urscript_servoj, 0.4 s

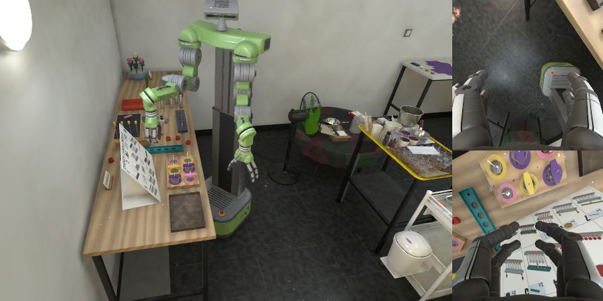R joints -17 7 91 7 49 -133 37, 548 -55 229, 0 0 -100, 88 48 0, 26, tips 18 -21 147, 18 21 147, -18 21 147, -18 -21 147. L joints 36 -24 80 55 55 -142 109, 396 429 143, 0 0 -100, 0 -100 0, 126, tips 18 74 147, 18 -74 147, -18 -74 147, -18 74 147. Torso joints 807. Base. Camera 1407 1015 1122, -67 -46 -58, -59 81 4
servoj([-0.2924, 0.1248, 1.5846, 0.1287, 0.8553, -2.3174, 0.6417]) # right
rq_move(203) # right
set_thumb([0.018, -0.021, 0.147]) # right
set_index([0.018, 0.021, 0.147]) # right
set_middle([-0.018, 0.021, 0.147]) # right
set_ring([-0.018, -0.021, 0.147]) # right
servoj([0.6326, -0.4229, 1.3912, 0.9535, 0.9644, -2.4744, 1.9032]) # left
rq_move(0) # left
set_thumb([0.018, 0.074, 0.147]) # left
set_index([0.018, -0.074, 0.147]) # left
set_middle([-0.018, -0.074, 0.147]) # left
set_ring([-0.018, 0.074, 0.147]) # left
set_torso([0.807])
set_base([0.000, 0.000, 0.0000])

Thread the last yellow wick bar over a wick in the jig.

servoj([-0.1124, 0.2338, 1.6512, 0.0181, 0.9338, -2.4395, 0.7089]) # right
set_thumb([0.018, -0.022, 0.147]) # right
set_ring([-0.018, -0.020, 0.147]) # right
